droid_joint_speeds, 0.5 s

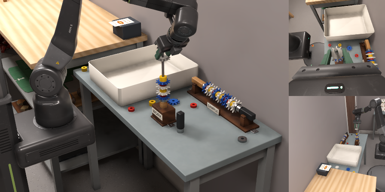R joints 31 30 76 34 96 56, 455 -158 284, 1 66 -76, 100 -1 0, 36. Torso joints 422. Base. Camera -380 -1478 979, 43 76 -49, 86 -51 -4

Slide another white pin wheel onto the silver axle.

[0.00, 0.17, 0.14, 0.00, -0.26, -0.17, 0.76, 0.000, 0.000, 0.000, 0.000]
